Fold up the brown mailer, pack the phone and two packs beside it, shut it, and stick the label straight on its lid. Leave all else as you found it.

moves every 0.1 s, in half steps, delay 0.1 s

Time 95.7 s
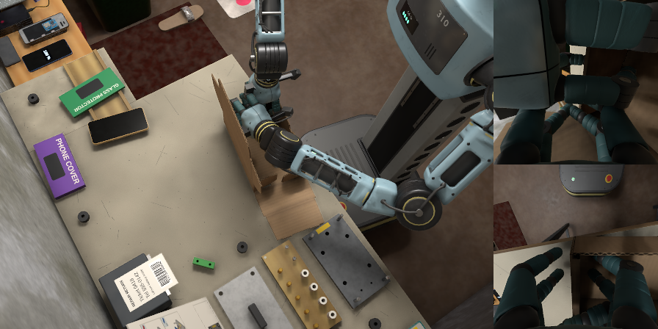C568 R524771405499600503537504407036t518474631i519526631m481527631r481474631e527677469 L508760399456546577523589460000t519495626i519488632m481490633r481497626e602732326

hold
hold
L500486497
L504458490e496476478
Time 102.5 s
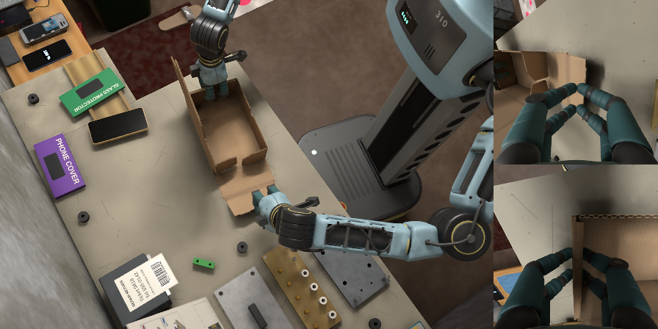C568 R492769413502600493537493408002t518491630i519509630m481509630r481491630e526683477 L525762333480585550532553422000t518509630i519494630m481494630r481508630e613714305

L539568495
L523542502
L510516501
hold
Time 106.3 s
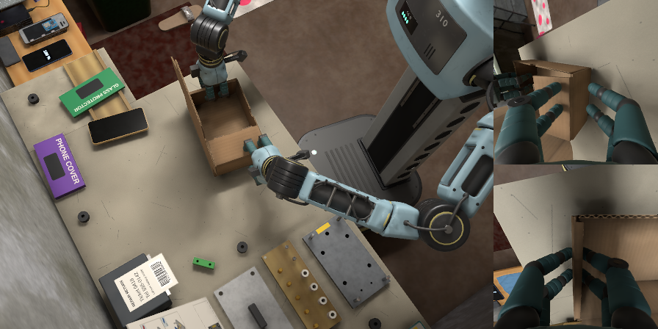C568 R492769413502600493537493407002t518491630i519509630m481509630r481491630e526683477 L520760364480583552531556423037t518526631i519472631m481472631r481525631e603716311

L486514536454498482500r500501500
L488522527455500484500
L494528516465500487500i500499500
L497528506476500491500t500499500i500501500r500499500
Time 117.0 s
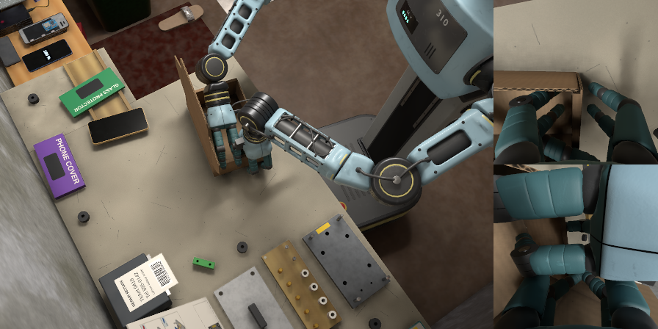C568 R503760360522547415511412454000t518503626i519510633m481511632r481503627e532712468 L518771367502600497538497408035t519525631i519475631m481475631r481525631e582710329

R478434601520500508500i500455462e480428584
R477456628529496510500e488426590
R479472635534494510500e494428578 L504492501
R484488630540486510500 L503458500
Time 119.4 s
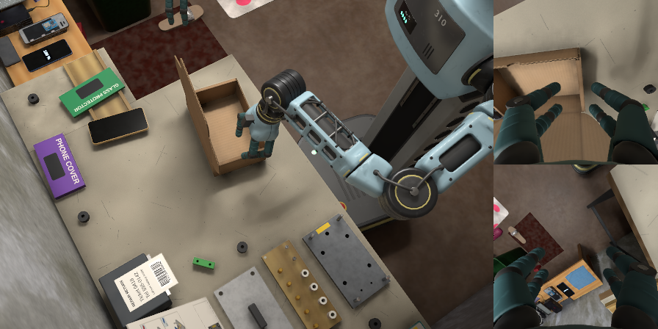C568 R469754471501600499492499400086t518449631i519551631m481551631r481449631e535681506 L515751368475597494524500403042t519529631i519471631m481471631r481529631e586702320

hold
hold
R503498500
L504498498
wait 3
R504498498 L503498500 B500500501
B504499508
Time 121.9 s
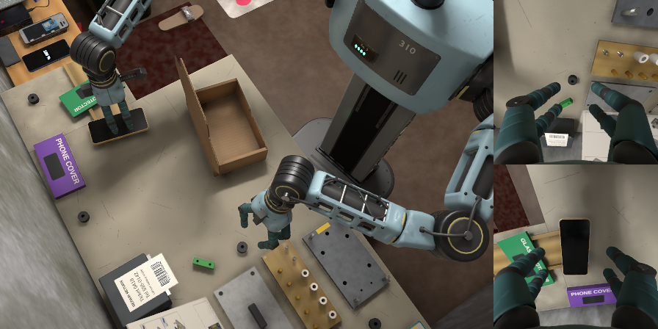C568 R435753390501600500535500406086t518449631i519551631m481551631r481449631e480681450 L520750316480597484563500422042t519529631i519471631m481471631r481529631e604702302

hold
hold
hold
hold
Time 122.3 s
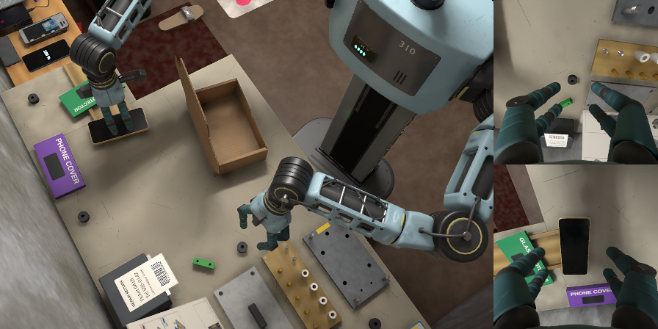C568 R434754389501600500535500406086t518449631i519551631m481551631r481449631e480681450 L520751315480597484563500422042t519529631i519471631m481471631r481529631e604702302

hold
hold
L475530486
L452560472
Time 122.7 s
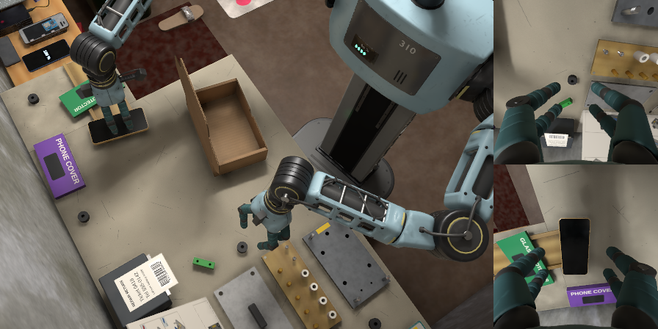C568 R435754390501600500535500406086t518449631i519551631m481551631r481449631e480681450 L520751315480597484563500422042t519529631i519471631m481471631r481529631e604702302

L438590465
L439602466
L458598475
L480584487
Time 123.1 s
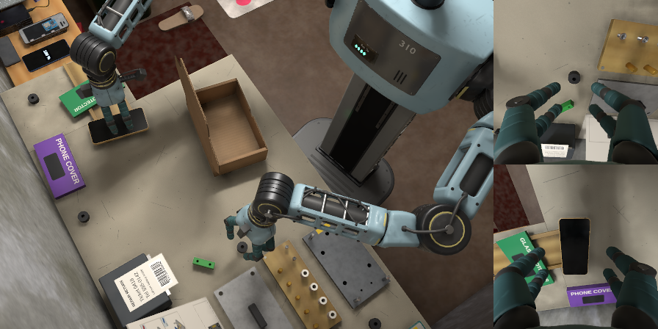C568 R434754390501600500535500406086t518449631i519551631m481551631r481449631e480681450 L512762311481597484563500422042t519529631i519471631m481471631r481529631e598706306

L496556496
hold
hold
L501502501
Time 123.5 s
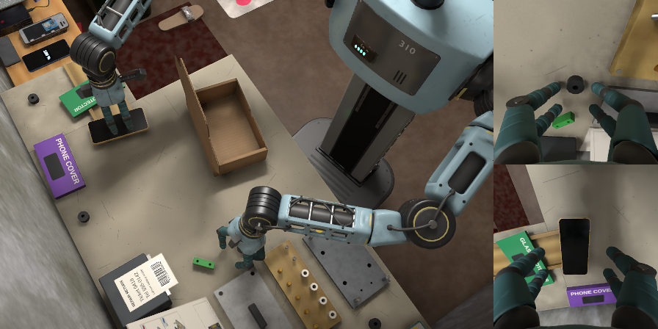C568 R435753390501600500535500406086t518449631i519551631m481551631r481449631e480681450 L509773309481597484563500422042t519529631i519471631m481471631r481529631e596710310

hold
Lt500495500i500505500m500504500r500495500
hold
Lt500495500i500505500m500504500r500495500
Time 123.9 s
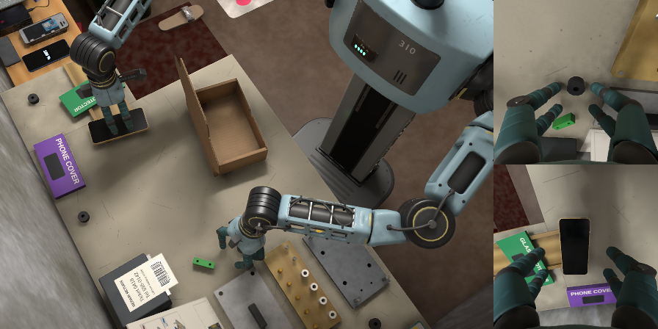C568 R435754390501600500535500406086t518449631i519551631m481551631r481449631e480681450 L509773309480597484563500422038t519527631i519473631m481473631r481527631e596710310

Lt500495500i500505500m500504500r500495500
Lt500496500i500505500m500504500r500495500
Lt500496500i500505500m500504500r500495500
Lt500496500i500505500m500504500r500495500
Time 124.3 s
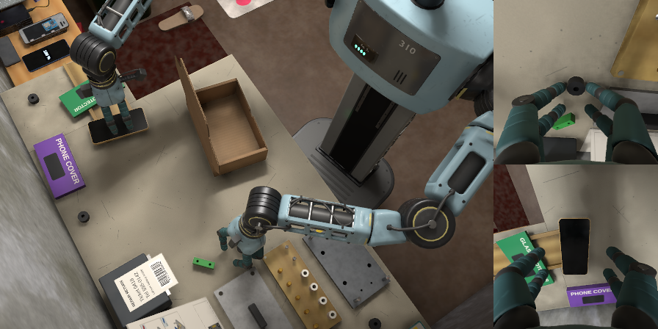C568 R435754390501600500535500406086t518449631i519551631m481551631r481449631e480681450 L509773309480597484563500422026t519521631i519479631m481477631r481521631e596710310

Lt500496500i500505500m500504500r500495500
Lt500501500i500501500m500504500r500495500
Lm500504500r500495500
Li500500499m500504500r500495500
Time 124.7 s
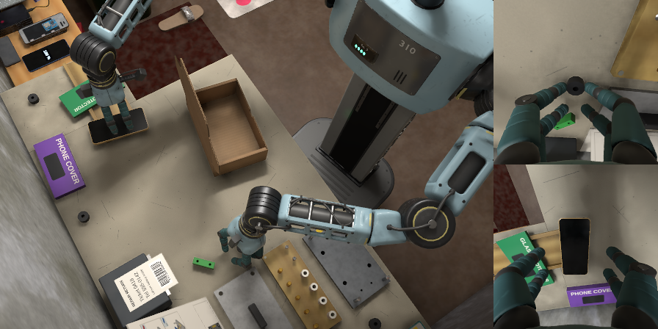C568 R435754390501600500535500406086t518449631i519551631m481551631r481449631e480681450 L509773309480597484563500422023t519520631i519480631m481482631r481515631e596710310

Lm500504500r500495500
Lm500504500r500495500
Lm500504500r500495500
Li500499500m500504500r500495500
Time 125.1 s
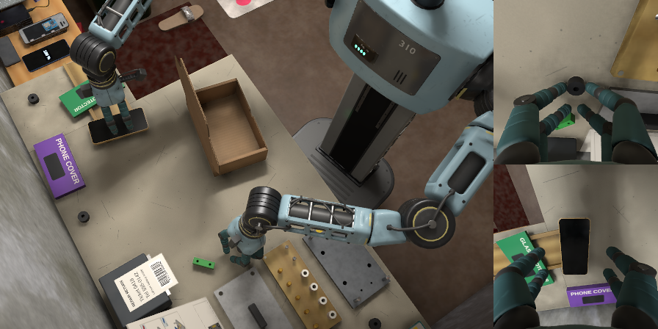C568 R435754390501600500535500406086t518449631i519551631m481551631r481449631e480681450 L509773309480597484563500422024t519521631i519480631m481487631r481510631e596710310

Lm500504500r500495500
Lm500504500
Lm500504500
Lm500504500
Lm500505500
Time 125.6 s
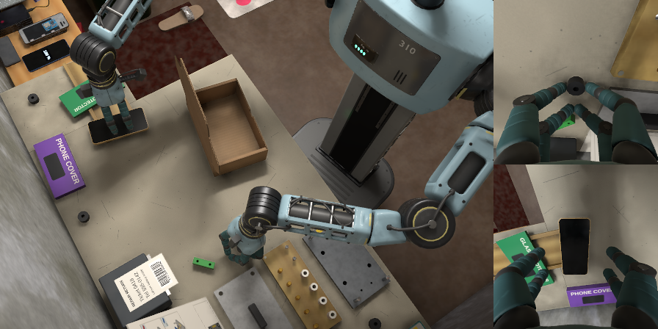C568 R435754390501600500535500406086t518449631i519551631m481551631r481449631e480681450 L509773309480597484563500422025t519521631i519479631m481491631r481505632e596710310

Lt500497499i500503499m500504498r500495497
Lt500494498i500509498m500508496r500490495
Lt500496500i500504500m500504499r500499499
Lt499500500i500501500m500504499r500496499
Lt500497499i500506498m500509496r500491496
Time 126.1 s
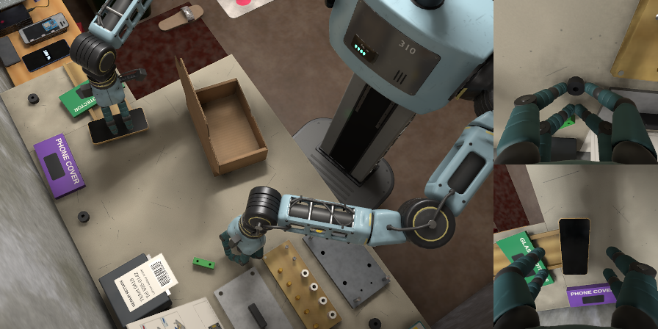C568 R435754390501600500535500406086t518449631i519551631m481551631r481449631e480681450 L509773309480597484563500422021t519519630i519481631m481492631r481505631e596710310

Lt500493497i500512496m500514493r500486493
Lr500486493
Lt500493498
hold
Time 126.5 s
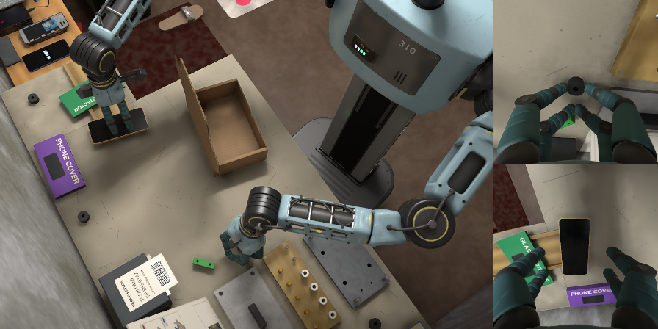C568 R435754390501600500535500406086t518449631i519551631m481551631r481449631e480681450 L509773309480597484563500422020t519518630i519482630m481493631r481505631e596710310

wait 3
L501498501500502500500
L492498506500508500500
L482498511500516500500
L475498515499522501500
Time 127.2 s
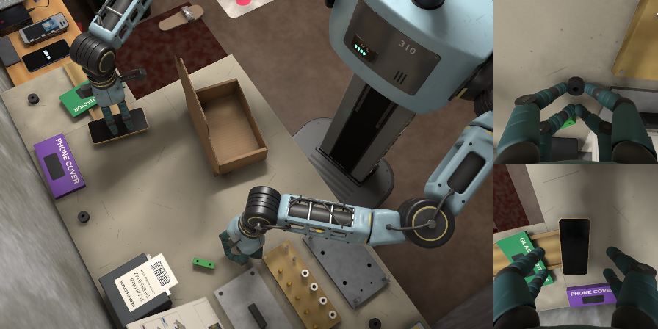C568 R435753390501600500535500406086t518449631i519551631m481551631r481449631e480681450 L508773310480597484561500421020t519518630i519482630m481493631r481504631e595710310

L472498518499526501500
L471498520501528501500
L470498518501528501500
L470498518501528501500
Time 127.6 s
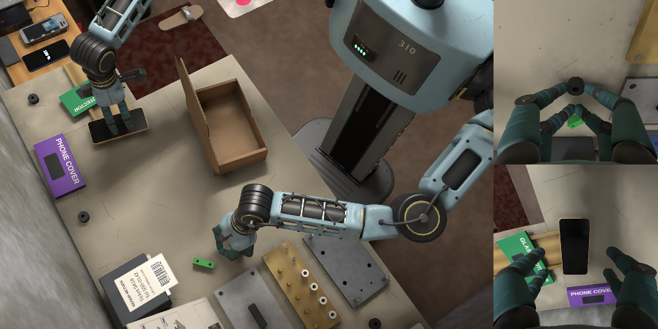C568 R435754390501600500535500406086t518449631i519551631m481551631r481449631e480681450 L503773312478597487549500413020t519518630i519482630m481493631r481504631e592710312

L472498518500526500500
L481498515
L489498509499510501500t500495498i500509497m500510495r500490495
Lt500498499i500503499m500504498r500496498
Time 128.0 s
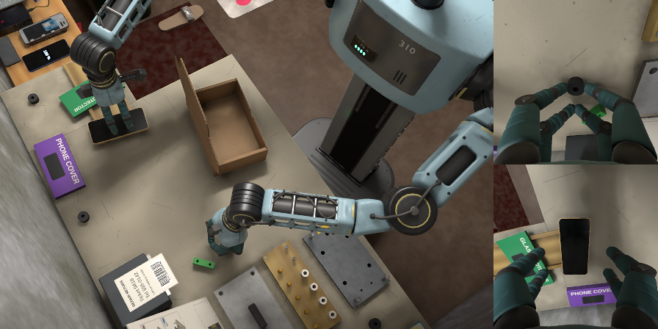C568 R434754390501600500535500406086t518449631i519551631m481551631r481449631e480681450 L498773315477597491538500407020t519518630i519482630m481493631r481505631e588709316

Lt500501500i500499500m500499500r500501500
Lt500503500i500497500m500497500r500503500
Lt500505500i500495500m500495500r500505500
Lt500515501i500486500m500480500r500523500
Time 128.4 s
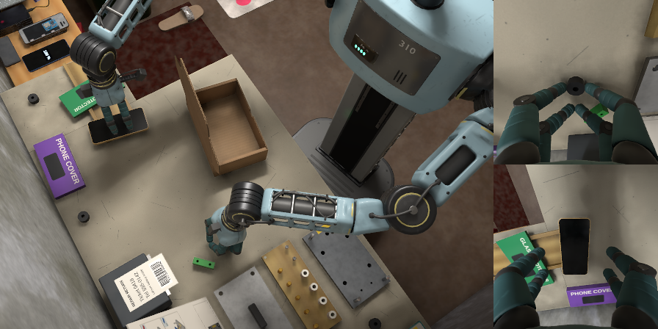C568 R435753389501600500535500406086t518449631i519551631m481551631r481449631e480681450 L498773315476597490537500407025t519520630i519480631m481491631r481507631e588709316

Lt500510501i500490500m500481500
Lt500503500i500496500
Lt500498500r500507499
hold
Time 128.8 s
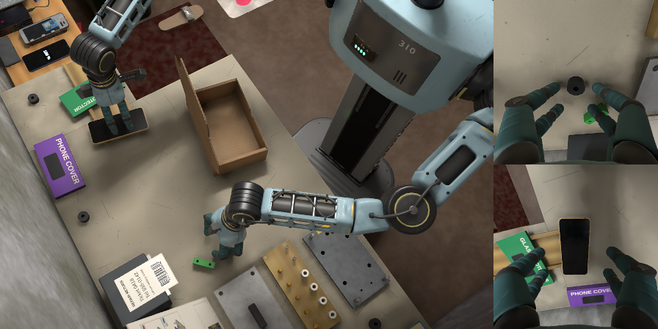C568 R435754390501600500535500406086t518449631i519551631m481551631r481449631e480681450 L498773315476597490537500407044t519530631i519470631m481473631r481528632e588709316

hold
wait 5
R500532500t500505501i500496500m500495500r500505501 L503454500
R496564499 L506412500500502500500e502460480
R496586499t500504500r500504500 L517388496501508501500
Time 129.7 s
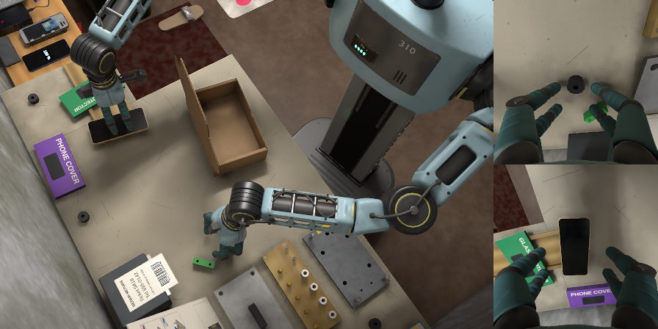C568 R434756390501600500535500406082t518451631i519550631m481549631r481451631e480682449 L498771315476597490537500407041t519529631i519471631m481471631r481529631e588709316

R496584499t500502500i500497500m500497500r500504500 L534394493500516503500t500495500i500504500m500505500r500495500
R499574499500500503500t500507500i500490500m500489500r500512500 L558418490502528504500
R503560500t500499500i500499500m500500499r500499500 L576440485502538507500t500496500i500504500m500505500r500495500
R503540500t500498500m500503500r500497500 L588458483503546508500i500503500m500503500
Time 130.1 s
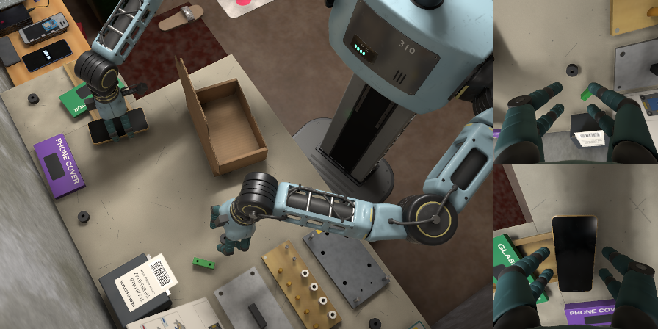C568 R433769389501600500535500406070t518457631i519543632m481542631r481459631e479687445 L503755314473596493528501404034t519524631i519474631m481475631r481525631e593703309

Rt500504500i500496500m500495500r500504500 L595466482503550508500t500494499i500509498m500510498r500491498
Rt500504500i500496500m500495500r500499500 L597468483502550510500t500498499i500503499m500504499r500497499
Rt500504500 L597468483502550510500t500501500i500500501m500499500r500501500
R504498501t500500499i500496500m500501500 L595468482502550510500
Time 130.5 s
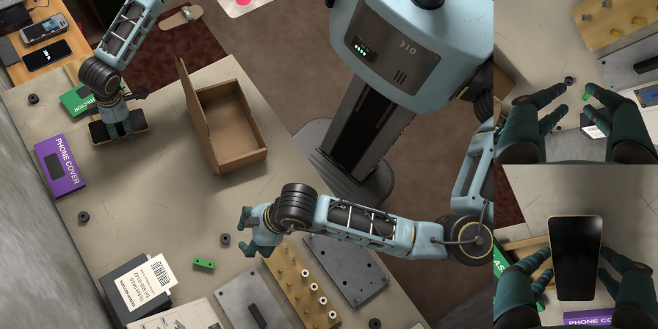C568 R433773389500600500535500406067t518458631i519541632m481541631r481457631e479690444 L517749312467595501503502400025t519521630i519479630m481481630r481520630e608703300

Rm500501500 L595470482503552508500i500498501r500503501
Ri500501500 L595470482503552508500
Rt500506500i500494499m500491500r500508500 L595470482505552510500
Rt500512500i500485498m500483498r500516499 L595470482505550510500m500499500
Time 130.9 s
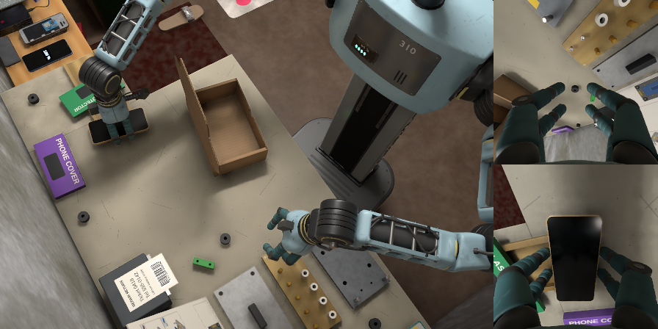C568 R433773389500600500535500406066t518458630i519541632m481541631r481456631e479690444 L531745309464593511476503403030t519523631i519477631m481478631r481523631e625702296

Rt500515499i500478497m500478497r500522498 L595470482505550510500
Rr500519498 L595468482502550510500e588476502
R501496501 L595468482502552510500
R501486501 L595468482502552510500
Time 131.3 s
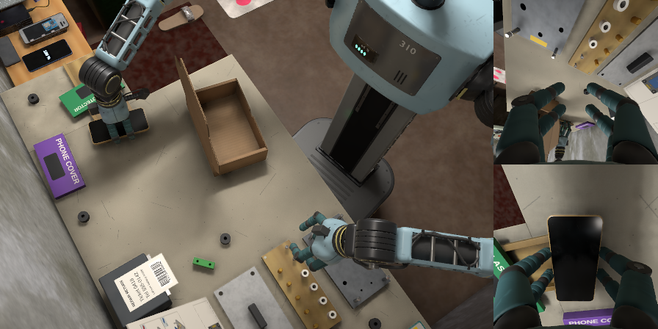C568 R433773389500600500535500406062t518460631i519539631m481538631r481459631e479690444 L546740306464590523451502413030t519523631i519477631m481477631r481523631e640699295

R501468501 L588470483503550508500
R503432503e498468511 L566478487502536507500
R506402508500498500500e501456525
R516400533500488500500e502456551 L517494499
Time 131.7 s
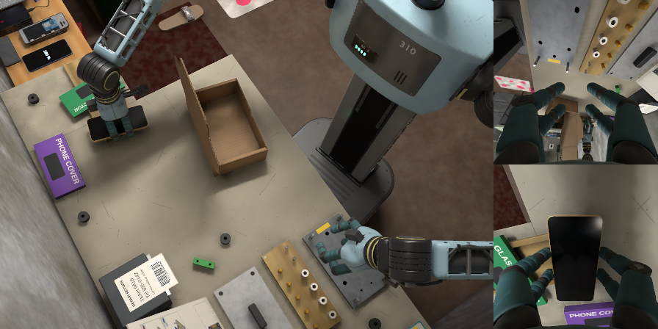C568 R433767389500600500535500406062t518460631i519539631m481538631r481459631e479688446 L558736304466588532432500427030t519523631i519477631m481477631r481523631e652696297

R528420561500476500500e511468583
R541450592500462500500e520482611
R550472614500454500500e529494622
R555484626501450499500
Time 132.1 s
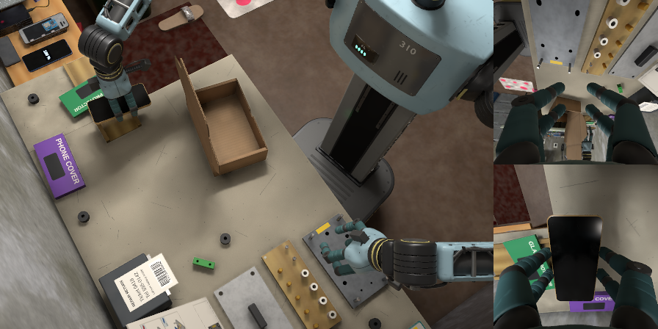C568 R437755398499600500547500412062t518460631i519539631m481538631r481459631e481682457 L559735304466588533430500428030t519523631i519477631m481477631r481523631e653695297

R558490629501448499500
R559492628501448499500 L503500500
R561494626501448499500
R568494619501448499500
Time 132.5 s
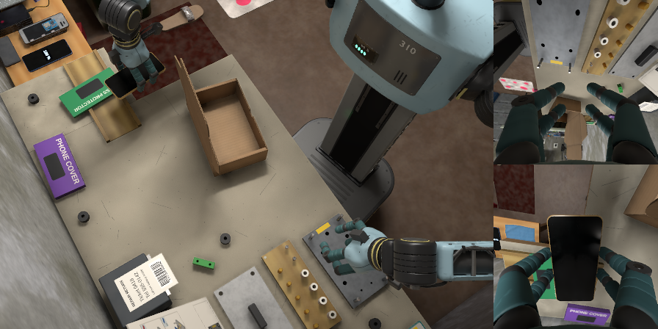C568 R446754418499600500569500428062t518460631i519539631m481538631r481459631e488684478 L559735304466588533430500428030t519523631i519477631m481477631r481523631e653696297

R578496610501448499500
R595496592501448499500
R609498573501448499500
R618498546501448493500
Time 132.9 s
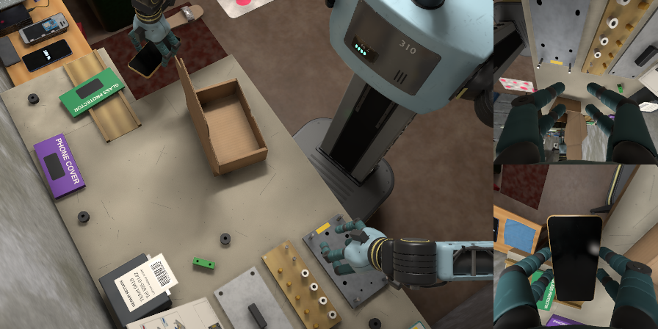C568 R457753435499600499586500450062t518460631i519539631m481538631r481459631e501690495 L559735304466588533430500428030t519523631i519477631m481477631r481523631e653696297

R620498520502450489500e560522538
R620498493502450483500
R616498471500452479500
R610500451500452479500
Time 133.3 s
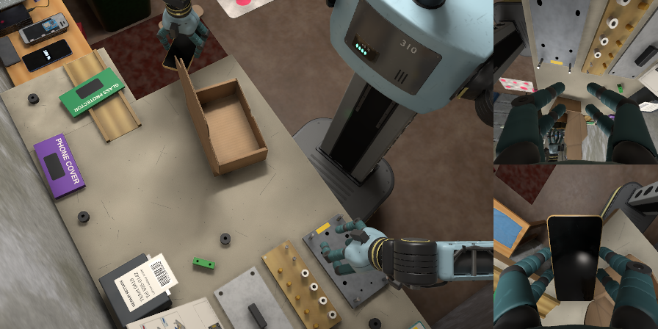C568 R476753438504600501597496474062t518460631i519539631m481538631r481459631e512693503 L559735304466588533430500428030t519523631i519477631m481477631r481523631e653695297

R602500436501454482500
R587500420500454492500
R574498405497452500500
R560498393495452506500
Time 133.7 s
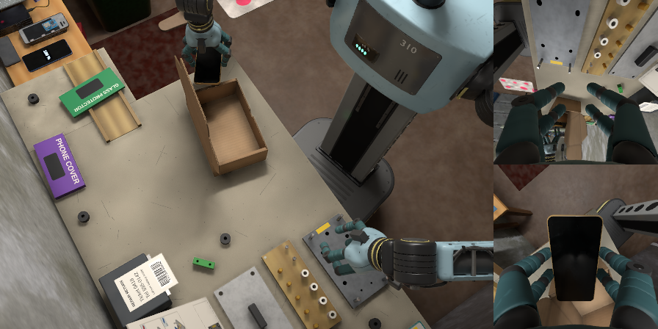C568 R491753428512599503599488499062t518460631i519539631m481538631r481459631e508691500 L559735304466588533430500428030t519523631i519477631m481477631r481523631e653695297

R553498383492452512500
R547500378492452515500
R544502375491456516500
R538508369492466512500e420460351
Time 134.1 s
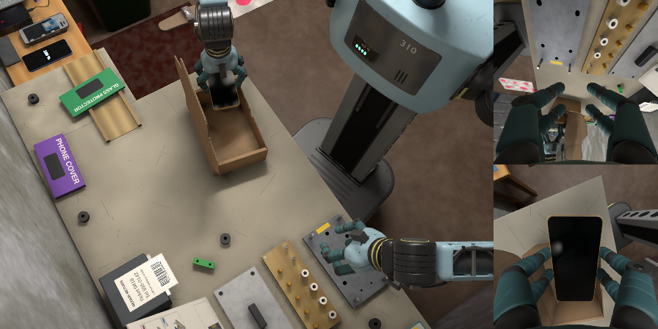C568 R498753410504600503597495525062t518460631i519539631m481538631r481459631e493687486 L559735304466588532430500428030t519523631i519477631m481477631r481523631e653695297

R531516368493478507500e432466349
R521514400
hold
hold
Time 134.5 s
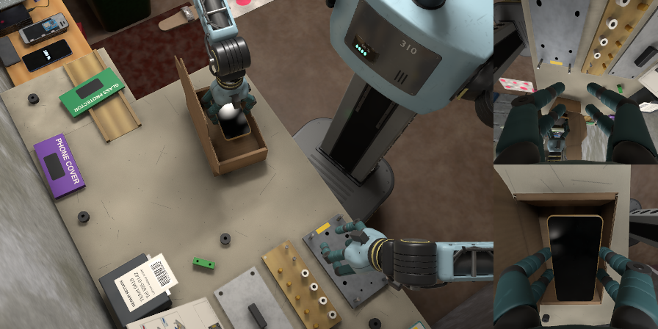C568 R502755391500600501593500536062t518460631i519539631m481538631r481459631e482681464 L559736304466588533430500428030t519523631i519477631m481477631r481523631e653695297

hold
hold
hold
hold
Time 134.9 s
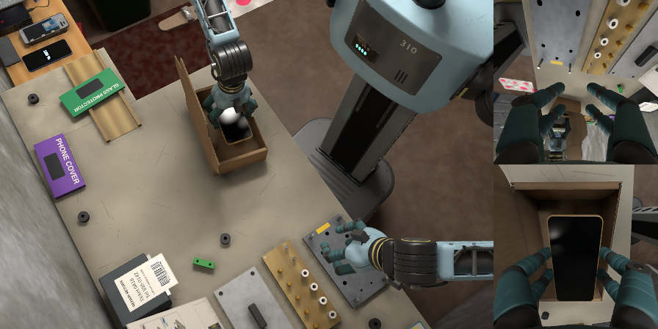C568 R503756390500600500593500537062t518460631i519539631m481538631r481459631e481681461 L559735304466588532430500428030t519523631i519477631m481477631r481523631e653695297

hold
R499500501
hold
hold
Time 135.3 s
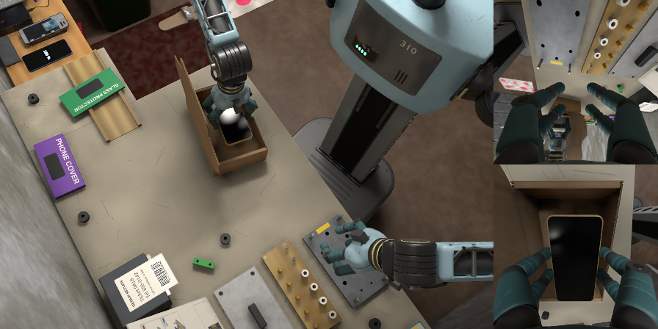C568 R503756390500600500593500537062t518460631i519539631m481538631r481459631e481681461 L559735304466588533430500428030t519523631i519477631m481477631r481523631e653695297

hold
hold
R494530500
R487564502
R483588504
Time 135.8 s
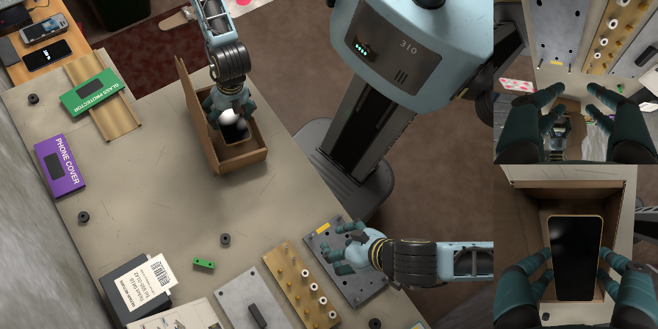C568 R502758390500600500593500537062t518460631i519539631m481538631r481459631e481681461 L559735304466588533430500428030t519523631i519477631m481477631r481523631e653695297

R483588504 L499500501
R489572503
R494554503
R499532501
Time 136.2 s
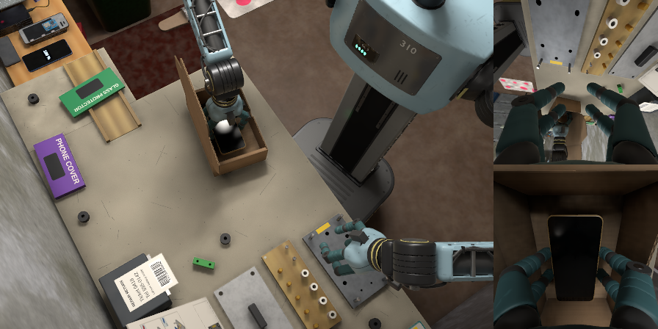C568 R500771390500600500593500537062t518460631i519539631m481538631r481459631e481686458 L559736304466588533430500428030t519523631i519477631m481477631r481523631e653695297

Rt500510499i500485498m500485498r500514499
Rt500503500i500495500m500495500r500505500
Rt500499500i500501500m500501500r500499500
Rt500497500i500503500m500503500r500497500
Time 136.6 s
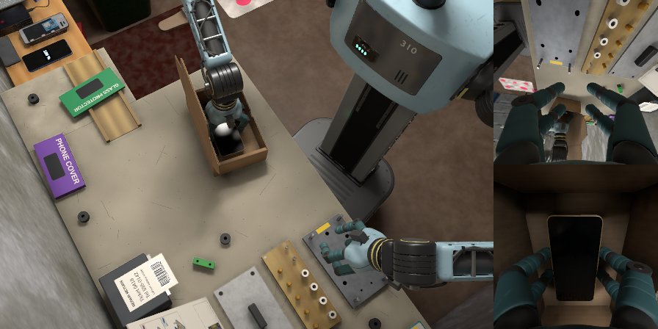C568 R499774390500600500593500537064t518459631i519539631m481539631r481459631e480687457 L559735304466588533430500428030t519523631i519477631m481477631r481523631e653695297

Rt500495500i500505500m500505500r500495500
hold
Ri500504500
Rr500499500
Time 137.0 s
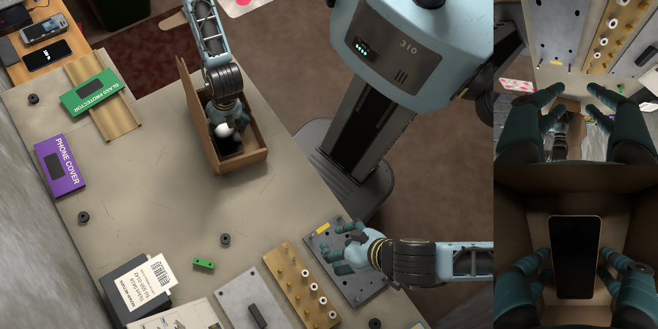C568 R499774390500600500593500537072t518455631i519543631m481543631r481454632e480687457 L559736304466588533430500428030t519523631i519477631m481477631r481523631e653695297

Rt500499500r500501500
Ri500502500
R500492503t500499500i500501500m500501500
R501456501i500499500e502480510 Le496500499
R504412504i500499500e505466524
R505384513i500501500m500502500
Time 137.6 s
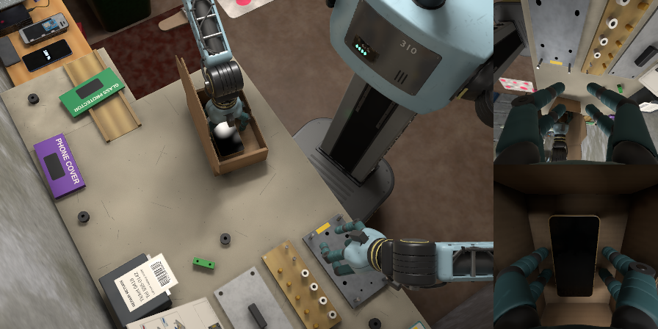C568 R499771390500600500593500537075t518454631i519545631m481544631r481455631e481687458 L559736304466588533430500428030t519523631i519477631m481477631r481523631e653695297

R506382529t500501500i500501500 L503498503500500500500
R500412565501504499500
R492448601504510496500t500494500i500507500m500507500r500494500
R480478628505522491500t500491500i500510500m500510500r500490500
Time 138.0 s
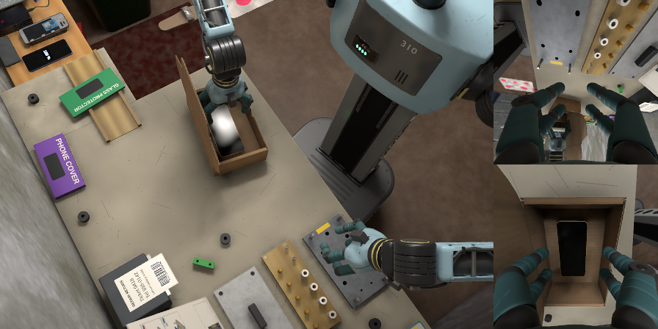C568 R500755395500600499593500536075t518454631i519545631m481545631r481455632e483682466 L559736304466588533430500428030t519523631i519477631m481477631r481523631e653695297

R469494640507532487500
R461500643506540484500
R455504641508544485500e608546613
R445504631507546490500
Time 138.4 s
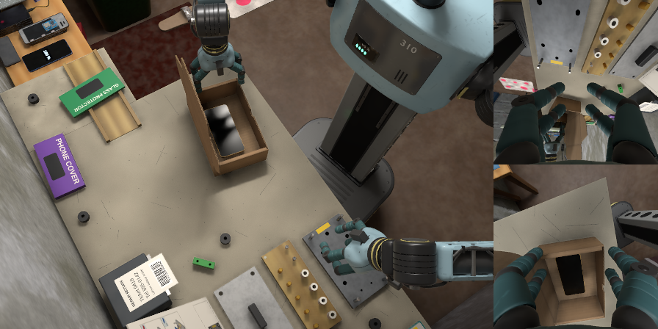C568 R495753416507600501598493520093t518445631i519554631m481554631r481445632e495687489 L559735304466588533430500428030t519523631i519477631m481477631r481523631e653695297

R433504618506546497500
R414502600503546506500
R395502583502546513500
R381502559501546517500e510504507
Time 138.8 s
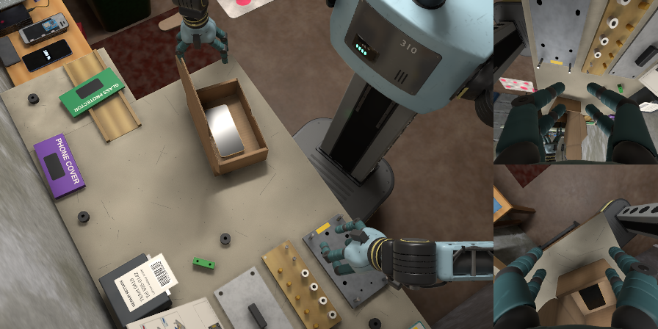C568 R484754434509600501600491496093t518445631i519555631m481555631r481445632e510693502 L559735304466588533430500428030t519523631i519477631m481477631r481523631e653695297

R374502537501546517500e481498488
R370502506502546513500e448490466
R367502479502546510500
R366502456502546507500
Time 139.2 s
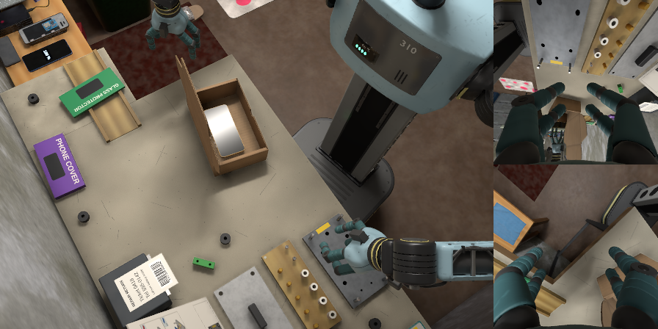C568 R464754439502600500596498471093t518445631i519555631m481555631r481445632e510693501 L559735304466588533430500428030t519523631i519477631m481477631r481523631e653696297

R366504445502548504500
R367502438500548503500 L503500500
R368504436500548503500
R368504436500548503500e422466372
